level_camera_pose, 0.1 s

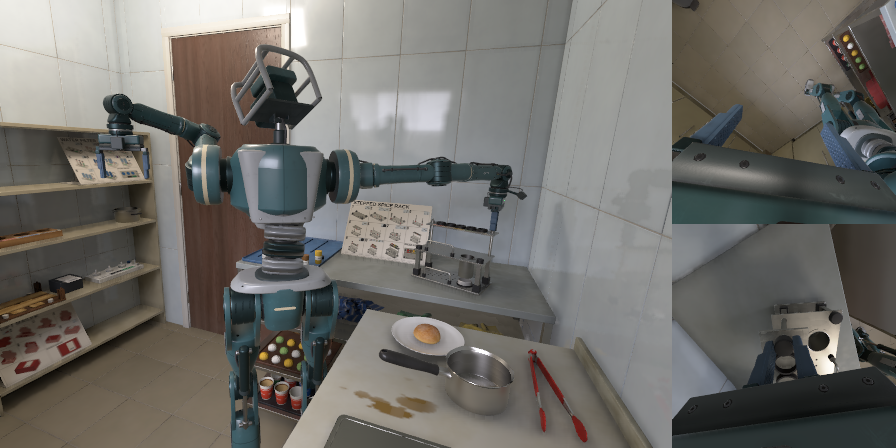R 625 270 1262, 0 100 0, -53 0 -85, 25. L -662 94 1053, 0 100 0, 97 0 25, 110. Base. Camera 519, 1 22 98, 100 -3 0
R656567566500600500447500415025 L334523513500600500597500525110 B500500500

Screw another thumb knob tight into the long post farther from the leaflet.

R656567565500600500414500450015
